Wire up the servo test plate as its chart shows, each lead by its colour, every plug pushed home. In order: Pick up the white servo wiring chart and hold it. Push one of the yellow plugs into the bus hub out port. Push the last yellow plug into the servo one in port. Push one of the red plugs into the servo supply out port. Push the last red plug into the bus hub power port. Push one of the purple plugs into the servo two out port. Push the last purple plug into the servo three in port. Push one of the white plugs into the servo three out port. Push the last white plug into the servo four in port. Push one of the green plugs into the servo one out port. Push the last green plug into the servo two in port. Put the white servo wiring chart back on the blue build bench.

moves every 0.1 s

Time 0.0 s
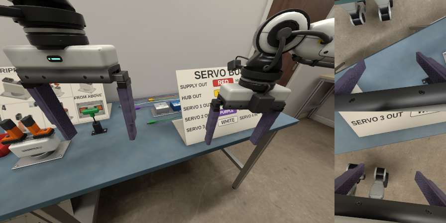C532 R548567308500600500600500500128e611511270 L463547295500600500400500500128e397492262 E500532

hold
R500498500 L500498500
R500493500e500493500 L500493500e500493500
R500486500e500485500 L500486500e500485500
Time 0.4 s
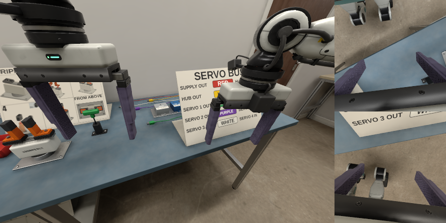C532 R548566308500600500600500500128e611512270 L463547295500600500400500500128e397493262 E500532

R500480500e500480500 L500481500e500480500
R500476500e499479500 L500477500e501479500
R500475500e499478500 L500475500e501479500
R500478500e499479500 L500477500e500479500
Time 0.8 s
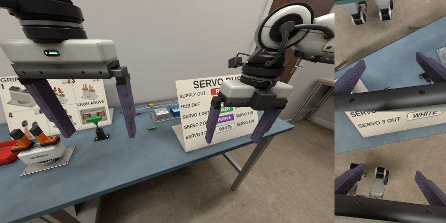C532 R548565308500600500600500500128e611512270 L463545295500600500400500500128e397493262 E500532

R500480500e500480500 L500480500e500480500
R500481500e500481500 L500481500e500480500
R500481500e500480500 L500481500e500480500
R500481500e500480500 L500481500e500480500
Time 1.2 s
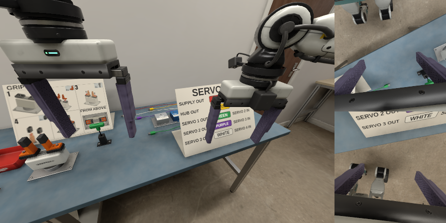C532 R548565308500600500600500500128e611512270 L463546295500600500400500500128e397493262 E500532

R500480500e500480500 L500480500e500480500
R500480500e500480500 L500480500e500480500
R500480500e500480500 L500480500e500480500
R500481500e500480500 L500481500e500480500
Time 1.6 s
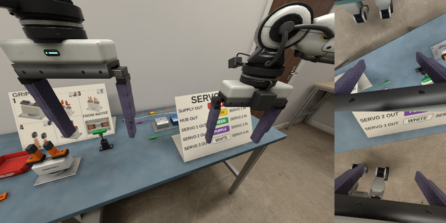C532 R548565308500600500600500500128e611512270 L463546295500600500400500500128e397493262 E500532

R500483500e500481500 L500483500e499481500
R500488500e501484501 L500488500e498483501
R500494500e501492501 L500494500
Re500498500
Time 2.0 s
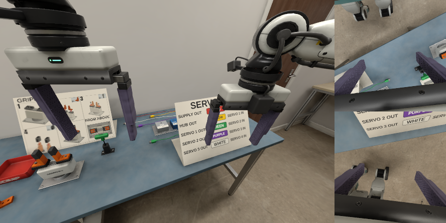C532 R548567308500600500600500500128e611512270 L463548295500600500400500500128e397492262 E500532

hold
hold
hold
R500500500500500500460 L503499500500502499460
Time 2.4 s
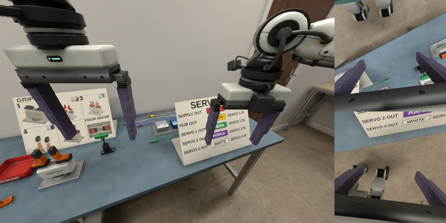C532 R548567308500600500600500500128e611511270 L463547295500600500400500501128e397492262 E500532

R500500500500500500460 L507500501500504498460
R500500500500500500460 L513500503500507496460
L518499504500510494500
R500500500500500500460 L523500504500512493460
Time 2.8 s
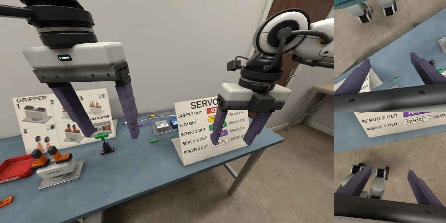C532 R548567308500600500600500500088e611511270 L470547296507600499401507513090e398493265 E500532

R500500500500500500460 L527500504500515492460
R500500500500500500460 L529499505500516491500e508505512
R500499500500500500460 L530499505500516490500e508505512
R500499500500500500460 L530499504500516490500
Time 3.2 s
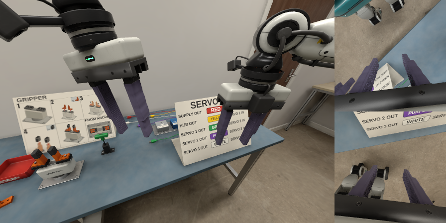C532 R548567308500600500600500500065e611511270 L481547298518598496408518534060e401496270 E500532

R500500500500500500463 L530500504499516490500
L530500505499517490500
L529499505500517490500
L529499504500516491500e513508514
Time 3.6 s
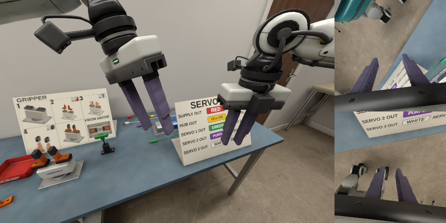C532 R548567308500600500600500500028e611511270 L494547300531594489423532556060e407501278 E500532

L529499504500516491500
L529499504500516490500
L529499504500516490500
L529499504500516490500
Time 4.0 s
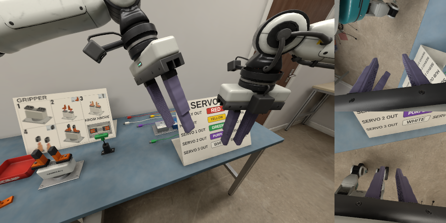C532 R548567308500600500600500500028e612511270 L509546302541589478448542574060e415506285 E500532

L529499503500516491500
L528499503500516491500e523511512
L528499503500516490500e524511511
L527498503500516490500
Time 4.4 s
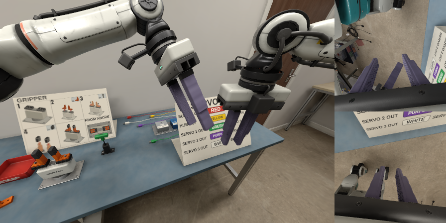C532 R548567308500600500600500500028e611511270 L522546303546582466475548584060e425511291 E500532

L526498503500515491500
L523499503500513492500
L519500503500510494500
L513500502500507495500
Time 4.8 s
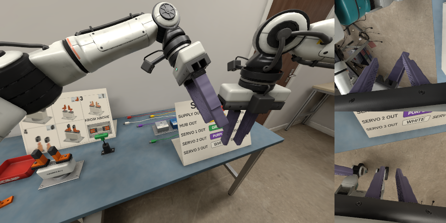C532 R548567308500600500600500500028e611511270 L531545304548577457497550586060e438517295 E500532

L508499501501505497500
hold
L501500500500500500500
hold
hold
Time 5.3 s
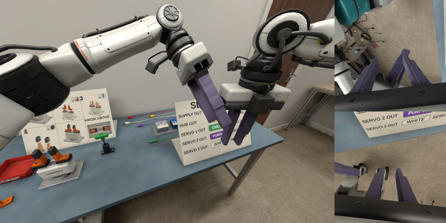C532 R548567308500600500600500500028e611511270 L532545304548576456500550587060e441518295 E500532

hold
R499499500500502501500
R499498501500504503500
R499498501499507505500
R498497501499510507500
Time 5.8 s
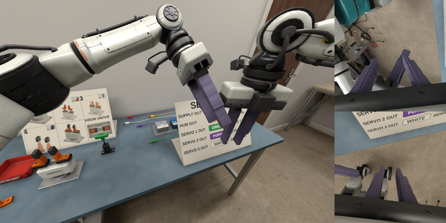C532 R547566308496600499600504494028e613512269 L532545304548576456500550587060e441518295 E500532

R497495502499512509500
R496493503498515511500e511504489
R496491505497519513500e513504486
R496488506497522516500e515507484
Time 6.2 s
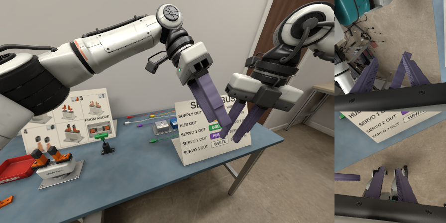C532 R546563310479598500593520470028e617514265 L532545304548576456500550587060e441518295 E500532

R497484507496524518500e517510482
R498480509495526520500e517511481
R499476512493528522500e517511479
R501472514491530525500
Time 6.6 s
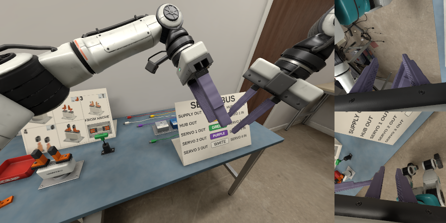C532 R545555314452587506565540435028e625519256 L532545304548576456500550587060e441518295 E500532

R505468517490531528500
R509464520488532532500
R513461524487533536500
R517460528486532538500
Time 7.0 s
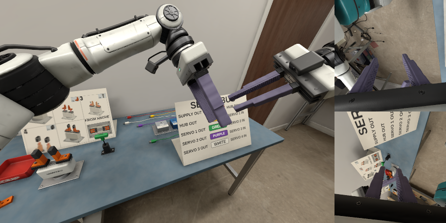C532 R548539323423559525503542409028e633528245 L532545304548576456500550587060e441518295 E500532

R520465530487528538500
R519473530489524535500
R516480529490521532500
R512484528491518530500
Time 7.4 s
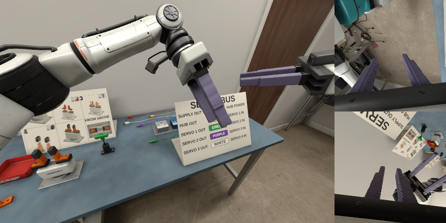C532 R556526336415521549452512413028e636537235 L532545304548576456500550587060e441518295 E500532

R508487527491517529500
R503489526489516529500
R500489523486514530500
R496490521484512531500
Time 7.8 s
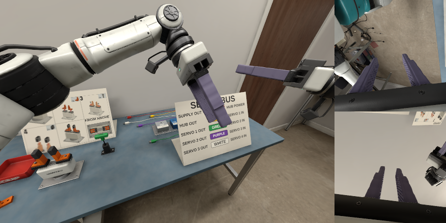C532 R558521347426495567437471428028e636539234 L532545304548576456500550587060e441518295 E500532

R493493519481511533500
R491497516477511535500
R491503515473510536500
R493511515470510537500
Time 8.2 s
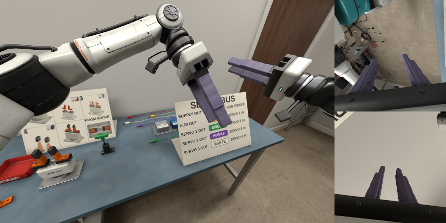C532 R555520355444487582457420458028e635539239 L532545304548576456500550587060e441518295 E500532

R497521514467511537500
R502532514464513536500e495502519
R509539512463516534500
R514549509461519533500
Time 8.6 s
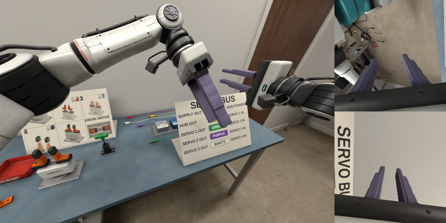C532 R555533361464509593507401513028e633539247 L532545304548576456500550587060e441518295 E500532

R518552504460522532500
R520553496460524530500
R519552487460525527500e492500518
R517546477460525525500
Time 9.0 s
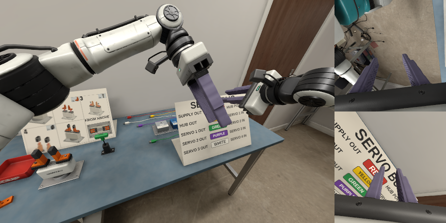C532 R562553360481547586554432549028e630538255 L532545304548576456500550587060e441518295 E500532

R514539468461526522500
R513528460462525517500
R515514454464524513500e494484508
R521500456471522508500e498479499
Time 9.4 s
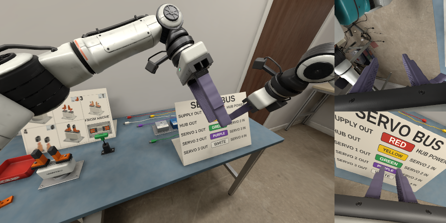C532 R570568342488587548590489542028e627535259 L532545304548576456500550587060e441518295 E500532

R526489466481517503500e500480494
R528485477490513500500e502482489
R528484485495510498500e503484487
R527484489497508498500e503486487
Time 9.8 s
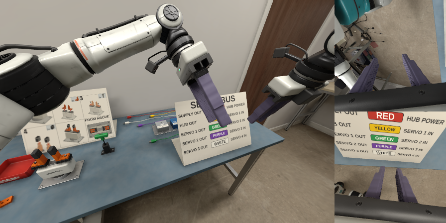C532 R581562331495595532597498523028e628527254 L532545304548576456500550587060e441518295 E500532

R525486490498507499500e504488485
R523488490499507499500e504491485
R520489490500506499500e503494488
R518490491500506500500e503495488
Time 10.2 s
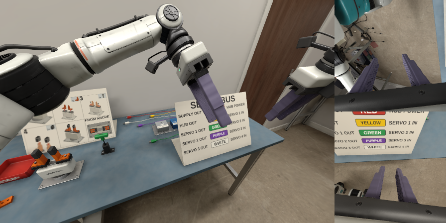C532 R591557326499595531599497513028e630523248 L532545304548576456500550587060e441518295 E500532

R516491491499505500500e503495488
R515492491499505500500e502496490
R513494492499504501500e503498489
R511495493500503501500e502498491
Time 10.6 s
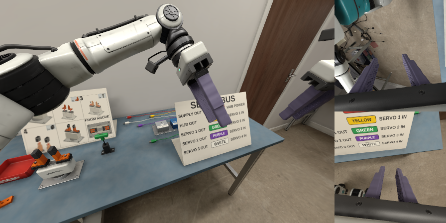C532 R597553322500595530600498506028e631521243 L532545304548576456500550587060e441518295 E500532

R509495494500503501500e502499493
R507496494499503501500e501499495
R506497495e501499496
R504498497500502500500e501500497
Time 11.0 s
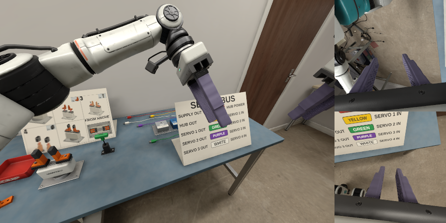C532 R601552319500596530600500501028e632521240 L532545304548576456500550587060e441518295 E500532

R503499498e500498497
Re500499498
hold
hold
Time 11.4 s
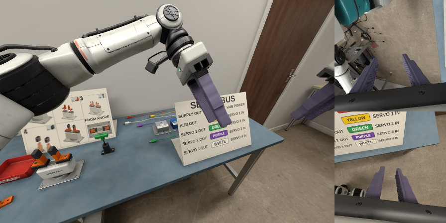C532 R602551319500595530600500500028e632521239 L532545304548576456500550587060e441518295 E500532

hold
B500500498
B500500491
B500500480
R501500499 B500500469
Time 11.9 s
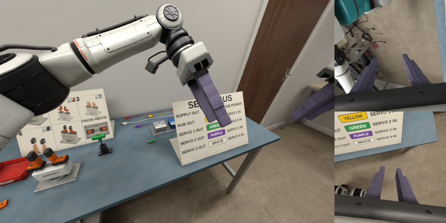C532 R602551319500595530600500500028e632521239 L532545304548576456500550587060e441518295 E500532

R502500499 L501500499 B500500458
B500500449
R501500499 B500500442
L501500500 B500500435
